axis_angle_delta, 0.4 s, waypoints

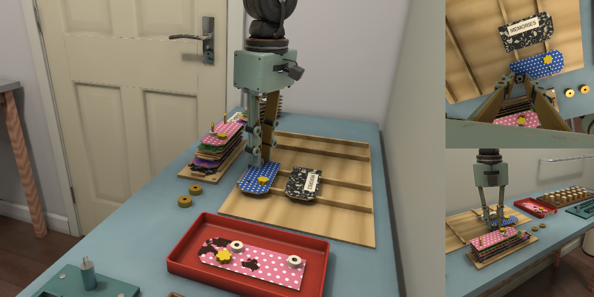R 635 503 962, 0 0 -100, -41 -91 0, 29. Camera 808 -215 1302, -32 86 -41, 94 35 1

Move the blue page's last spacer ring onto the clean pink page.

position: -0.1 0.0 -0.1; gripper: 1.5
